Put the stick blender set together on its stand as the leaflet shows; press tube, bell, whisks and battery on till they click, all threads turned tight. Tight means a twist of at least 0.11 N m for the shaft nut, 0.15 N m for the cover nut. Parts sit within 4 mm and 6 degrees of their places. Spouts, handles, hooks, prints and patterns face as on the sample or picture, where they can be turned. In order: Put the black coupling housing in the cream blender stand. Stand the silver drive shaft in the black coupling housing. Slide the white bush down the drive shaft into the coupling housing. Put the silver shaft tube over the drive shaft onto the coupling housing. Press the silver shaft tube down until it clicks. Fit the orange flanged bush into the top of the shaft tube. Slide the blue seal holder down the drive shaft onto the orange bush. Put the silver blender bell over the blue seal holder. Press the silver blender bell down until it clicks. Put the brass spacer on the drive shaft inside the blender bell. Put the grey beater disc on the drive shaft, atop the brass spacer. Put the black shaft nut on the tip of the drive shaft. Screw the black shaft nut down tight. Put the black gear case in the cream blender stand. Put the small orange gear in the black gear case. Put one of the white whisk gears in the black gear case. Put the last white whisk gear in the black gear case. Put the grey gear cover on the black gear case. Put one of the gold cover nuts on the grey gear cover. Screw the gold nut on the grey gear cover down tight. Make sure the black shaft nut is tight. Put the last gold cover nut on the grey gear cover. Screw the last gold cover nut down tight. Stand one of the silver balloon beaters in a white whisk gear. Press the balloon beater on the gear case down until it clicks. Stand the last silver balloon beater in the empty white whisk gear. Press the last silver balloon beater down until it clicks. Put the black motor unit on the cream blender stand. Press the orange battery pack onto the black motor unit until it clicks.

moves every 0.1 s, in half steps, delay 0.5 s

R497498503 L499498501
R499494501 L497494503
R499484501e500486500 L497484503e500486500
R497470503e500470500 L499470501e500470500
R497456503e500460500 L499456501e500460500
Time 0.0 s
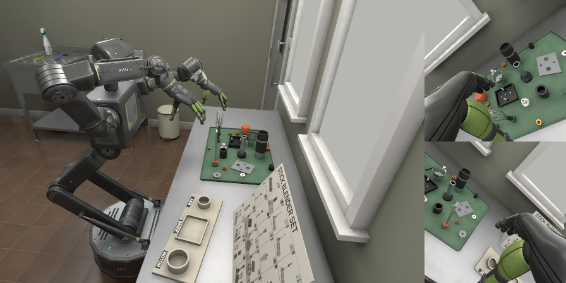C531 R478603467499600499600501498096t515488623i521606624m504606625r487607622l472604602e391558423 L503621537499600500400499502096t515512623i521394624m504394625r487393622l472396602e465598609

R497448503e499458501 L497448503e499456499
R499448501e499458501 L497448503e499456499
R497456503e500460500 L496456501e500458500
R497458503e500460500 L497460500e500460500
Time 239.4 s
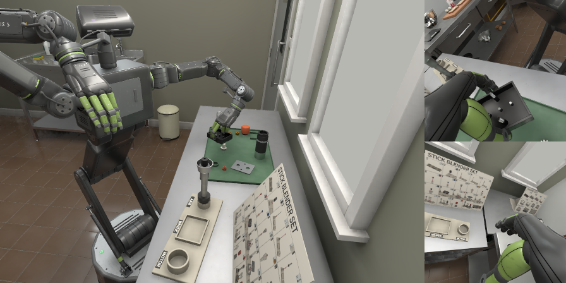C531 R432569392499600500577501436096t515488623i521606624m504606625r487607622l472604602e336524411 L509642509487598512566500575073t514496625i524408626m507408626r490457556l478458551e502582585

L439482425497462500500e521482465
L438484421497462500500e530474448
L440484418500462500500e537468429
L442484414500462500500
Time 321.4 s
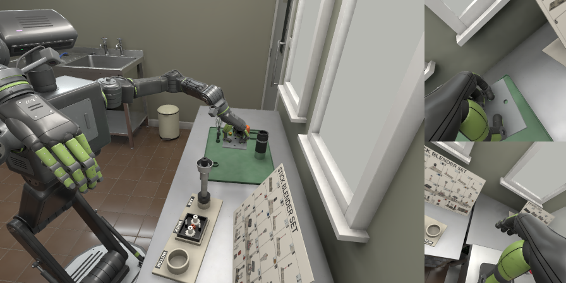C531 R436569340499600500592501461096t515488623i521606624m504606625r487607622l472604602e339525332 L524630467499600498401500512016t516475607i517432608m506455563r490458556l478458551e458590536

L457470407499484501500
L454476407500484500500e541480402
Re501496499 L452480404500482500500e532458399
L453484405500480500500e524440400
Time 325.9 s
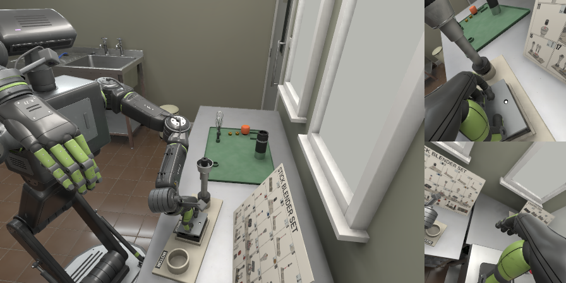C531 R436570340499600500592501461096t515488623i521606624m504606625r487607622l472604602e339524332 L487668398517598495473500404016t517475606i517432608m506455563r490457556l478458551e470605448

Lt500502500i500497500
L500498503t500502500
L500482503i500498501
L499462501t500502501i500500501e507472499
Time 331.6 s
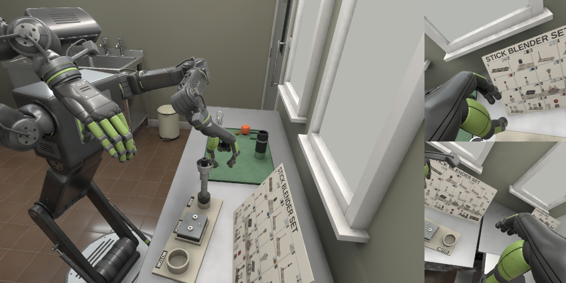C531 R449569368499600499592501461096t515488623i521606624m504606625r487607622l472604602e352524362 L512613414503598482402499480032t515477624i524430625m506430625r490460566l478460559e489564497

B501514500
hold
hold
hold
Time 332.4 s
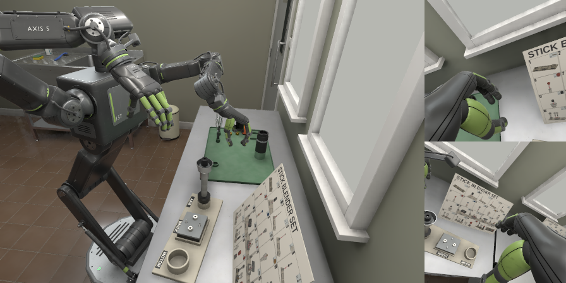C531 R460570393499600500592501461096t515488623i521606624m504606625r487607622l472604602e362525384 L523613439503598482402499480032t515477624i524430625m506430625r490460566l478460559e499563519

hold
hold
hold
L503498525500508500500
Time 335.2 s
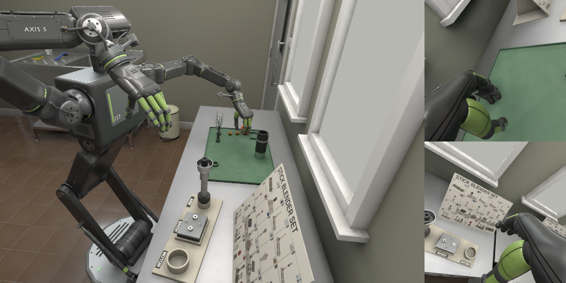C531 R460569393499600500592501461096t515488623i521606624m504606625r487607622l472604602e362524384 L538649535495600496442500582032t515477624i524430625m506430625r490460566l478460559e467586600

L479534578501528496500
L485524561501522496500
L490512541501516499500
L494502517
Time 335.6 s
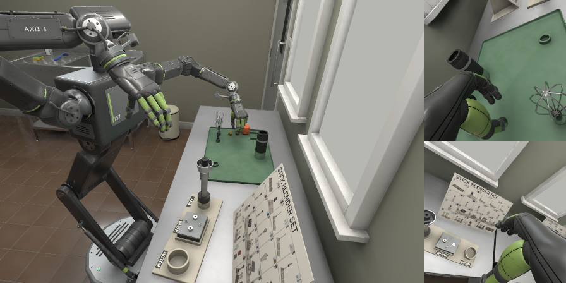C531 R460569393499600500592501461096t515488623i521606624m504606625r487607622l472604602e362524384 L534660556496600498464501593032t515477624i524430625m506430625r490460566l478460559e463587603

L497498503
hold
hold
hold
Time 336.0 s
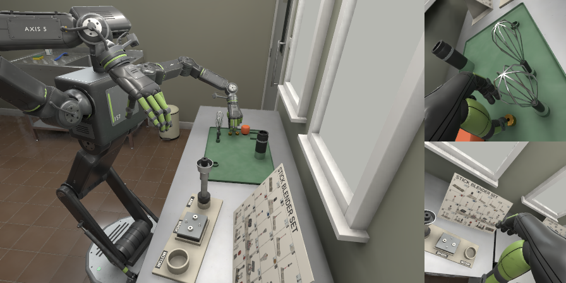C531 R460569393499600500592501461096t515488623i521606624m504606625r487607622l472604602e362524384 L531666571499600499482501598032t515477624i524430625m506430625r490460566l478460559e464588603

hold
L497498497
hold
L497496497
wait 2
L499498499
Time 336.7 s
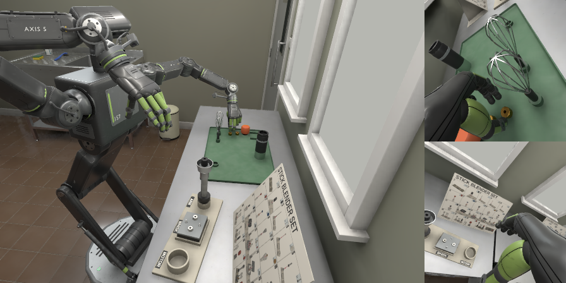C531 R460569393499600500592501461096t515488623i521606624m504606625r487607622l472604602e362524384 L531667573498600499484501599032t515477624i524430625m506430625r490460566l478460559e464588603

L499506499
L501518499501502499500
L501524499
L500522500
L499518499
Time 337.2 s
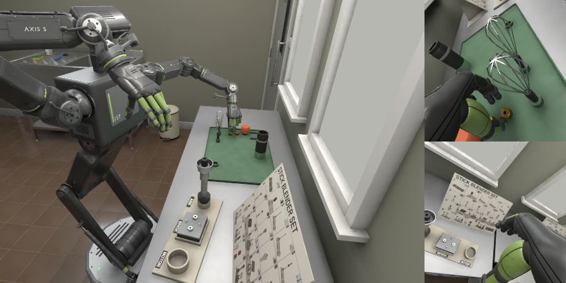C531 R460569393499600500592501461096t515488623i521606624m504606625r487607622l472604602e362524384 L531667572498600499484501599032t515477624i524430625m506430625r490460566l478460559e464588603

L499516499
L499510499
hold
L499498499
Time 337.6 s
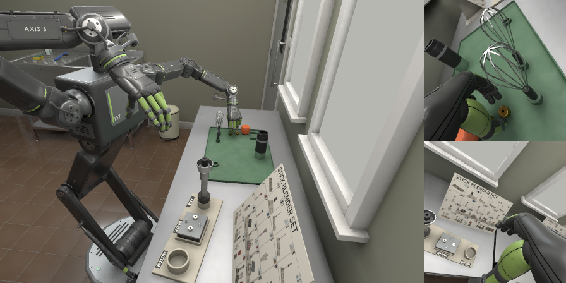C531 R460569393499600500592501461096t515488623i521606624m504606625r487607622l472604602e362524384 L531671573499600500484500599032t515477624i524430625m506430625r490460566l478460559e466589601

Lt500494500i500506500m500506500
Lt500488500i500512500m500512500
Lt500491500i500509500m500508500
Lt500495499i499501499m500501499r500500499
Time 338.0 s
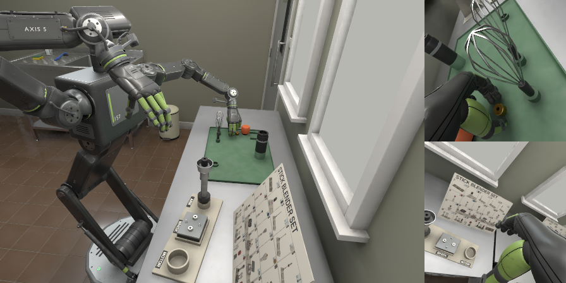C531 R460569393499600500592501461096t515488623i521606624m504606625r487607622l472604602e362524384 L531674573499600500484500599032t515477624i524430625m506430625r490460566l478460559e467590601

Lt501491497i499502498m500502498r500500497l501500498
Lt501490497i499503499m500504498
Li499505499r500500497l501500497
Li499506499m500505498r500500497
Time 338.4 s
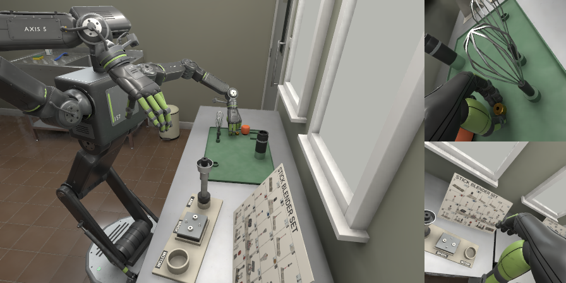C531 R460569393499600500592501461096t515488623i521606624m504606625r487607622l472604602e362524384 L531674573499600500484500599016t515470625i524438626m506438626r490460566l478460559e467590601

Lt500492498l500500498
Lr500500497l500500498
hold
L499494499r500499497l500499498
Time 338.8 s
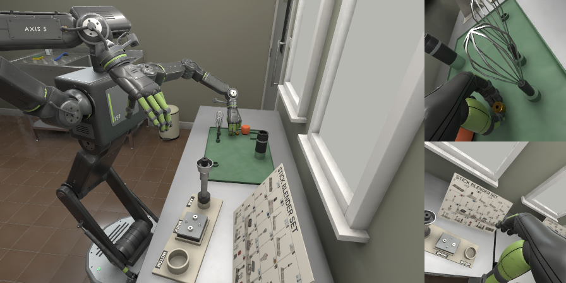C531 R460569393499600500592501461096t515488623i521606624m504606625r487607622l472604602e362524384 L531675573499600500484500599015t516468624i523437625m506437625r490460563l479460557e467590600

L499480499
L499462499500498500500r500499498l500499498
L496446499500492500500
L496434499500484500500r500499498l500499498
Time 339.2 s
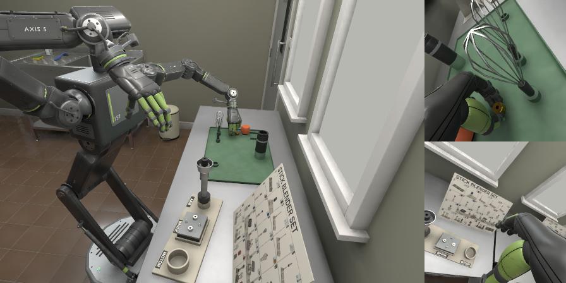C531 R460569393499600500592501461096t515488623i521606624m504606625r487607622l472604602e362524384 L531675573499600500484500599015t515468624i523438625m507438625r490460560l479460554e467590601

L497426500500476500500
L499422499500470500500
L499422499500468500500r499498499
L497420497500466500500
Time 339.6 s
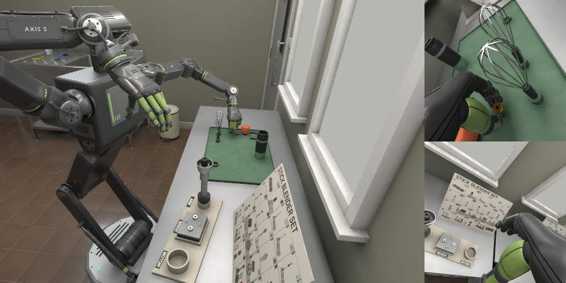C531 R460569393499600500592501461096t515488623i521606624m504606625r487607622l472604602e362524384 L531668572499600500482500598015t515468624i523438625m507438625r490459558l478459552e464588603

L497422497500466500500
L499428499500468500500
L499442499500476500500
L499460499500484500500
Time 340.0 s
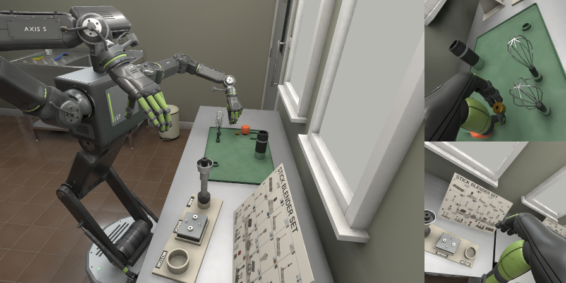C531 R460569393499600500592501461096t515488623i521606624m504606625r487607622l472604602e362524384 L531651573499600500462500592015t515468624i523438625m507438625r490458556l478458551e455584607

L499480499500492500500
L499492499
hold
hold
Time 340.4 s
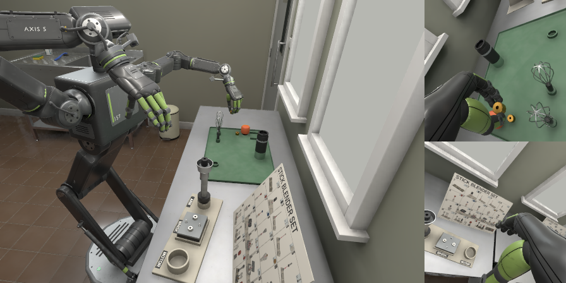C531 R459569393499600500592501461096t515488623i521606624m504606625r487607622l472604602e362524384 L531637572499600500442499582015t515468624i523438625m507438625r490457556l478458551e447581610

B501497500
B504486500
B509471499
B513458499
B516449498
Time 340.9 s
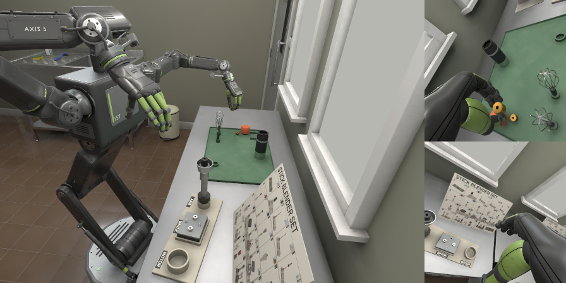C531 R460569393499600500592501461096t515488623i521606624m504606625r487607622l472604602e362524384 L531634573499600500439499579015t515468624i523438625m507438625r490457556l478458551e447581610

B517445498
L501500499500498500500 B517448499
B514456499
B510467499
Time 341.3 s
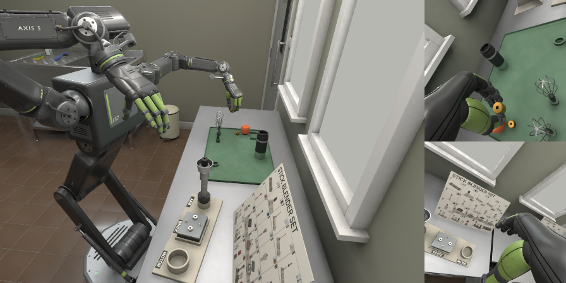C531 R458569383499600499592500461096t515488623i521606624m504606625r487607622l472604602e360525372 L530635562499600500439500580015t515468624i523438625m507438625r490457556l478458551e445581599

B506481499
hold
hold
hold
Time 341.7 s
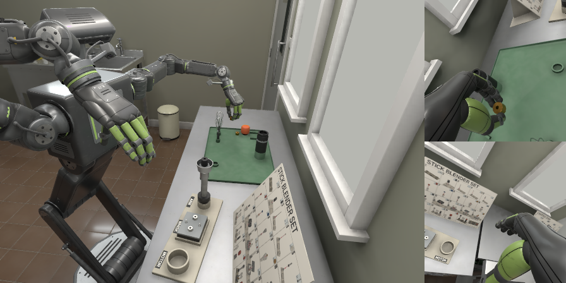C531 R455570355499600500592501461096t515488623i521606624m504606625r487607622l472604602e358524349 L528634535499600501439499579015t515468624i523438625m507438625r490457556l478458551e444581575

hold
hold
hold
hold
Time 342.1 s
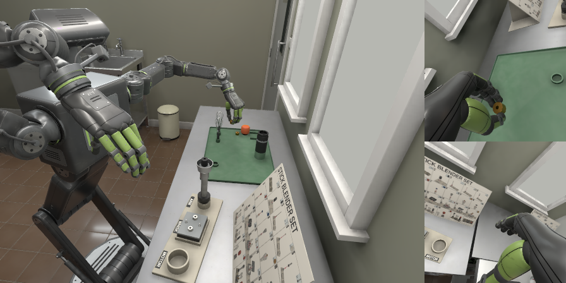C531 R455569352499600500592501460096t515488623i521606624m504606625r487607622l472604602e358524344 L528635531499600500439499579015t515468624i523438625m507438625r490457556l478458551e443581570

hold
hold
Lm499504499
L497492492
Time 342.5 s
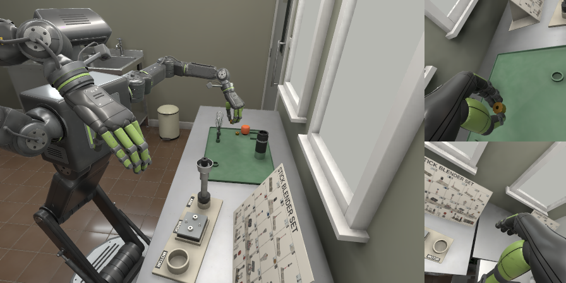C531 R455570352499600500592501460096t515488623i521606624m504606625r487607622l472604602e358524344 L528634531499600500439499579015t515468624i523438625m507438625r490457556l478458551e443581570

L490480473
L483468452
L476458434
L470454419
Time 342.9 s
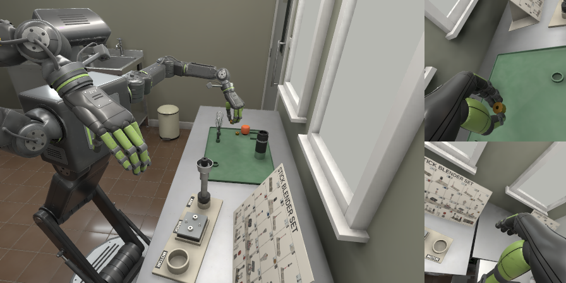C531 R455569353499600500592501460096t515488623i521606624m504606625r487607622l472604602e358524344 L528635532499600500439500579015t515468624i523438625m506438625r490457556l478458551e443581570

L469454412
L469456410
L467458408500498500500
L467460405
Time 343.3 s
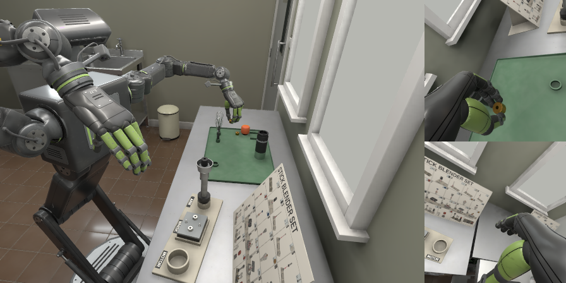C531 R455569352499600500592501460096t515488623i521606624m504606625r487607622l472604602e358524344 L525629522499600500439499579015t515468624i523438625m506438625r490457556l478458551e443581570

L469464407
L466466407
L466468407
L466472407
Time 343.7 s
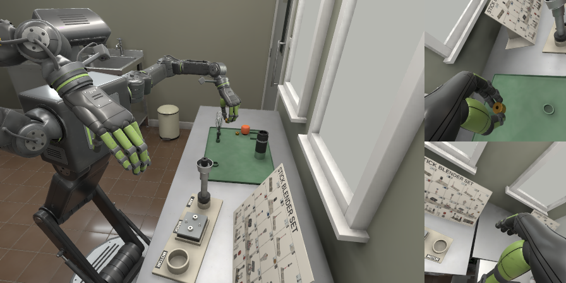C531 R455569353499600500592501460096t515488623i521606624m504606625r487607622l472604602e358524344 L518620503499600501439499579015t515468624i523438625m506438625r490457556l478458551e446581569

L466476404
Re500500500 L464478403e576498446
L464482403e575492439
L463486404
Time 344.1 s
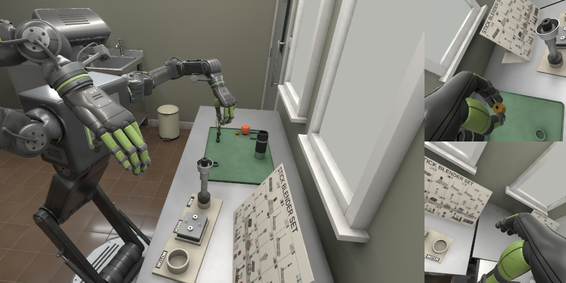C531 R455569352499600500592501460096t515488623i521606624m504606625r487607622l472604602e358524344 L511613483500600501439499579015t515468624i523438625m506438625r490457556l478458551e458583564

L463492404500498500500
L464496405
L463504404
L462512405e552490402
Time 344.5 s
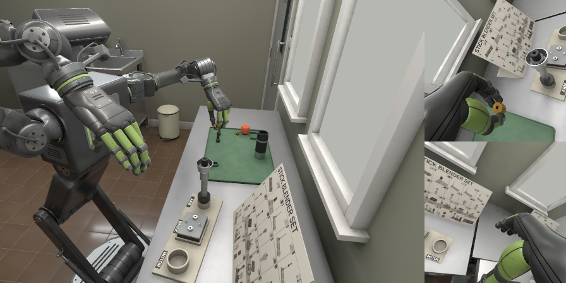C531 R455569352499600500592501460096t515488623i521606624m504606625r487607622l472604602e358524344 L503608462500600501439499579015t515468624i523438625m506438625r490457556l478458551e474583552

L463520407
L463528410
L466540415
L469552421499500499500
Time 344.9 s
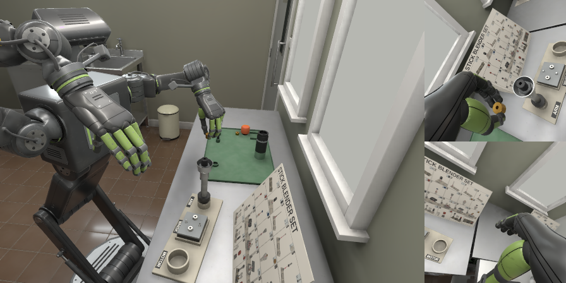C531 R455570352499600500592501460096t515488623i521606624m504606625r487607622l472604602e358524344 L496608441500600501438499578015t515468624i523438625m506438625r490457556l478458551e489582533

L471562429
L474572438
L479580448499498499500
L481588459e496546453
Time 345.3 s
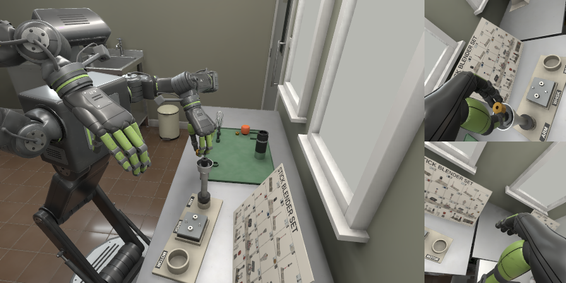C531 R455570352499600500592501460096t515488623i521606624m504606625r487607622l472604602e358524344 L488615421499600501438498578015t515468624i523438625m506438625r490457556l478458551e498583511

L486592469e493548467
L490594479500500500500e490550476
L493588487
L496576493
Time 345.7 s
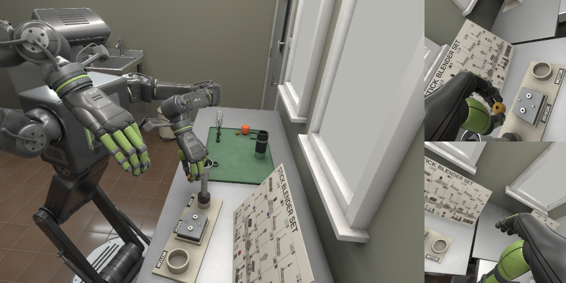C531 R455570352499600500592501460096t515488623i521606624m504606625r487607622l472604602e358524344 L483631407500600501437499578015t515468624i523438625m506438625r490457556l478458551e499591495

L496554496
L496532499
L499512501
hold
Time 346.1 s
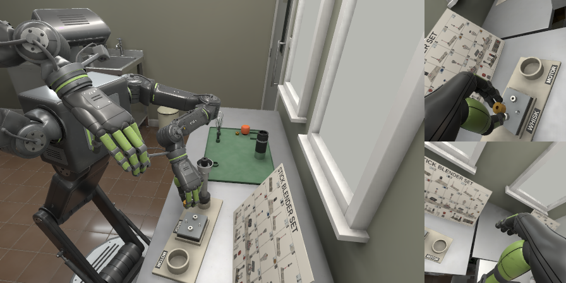C531 R455570352499600500592501460096t515488623i521606624m504606625r487607622l472604602e357524344 L480651401500600502437498578015t515468624i523438625m506438625r490457556l478458551e497602490

L500498503
hold
hold
hold
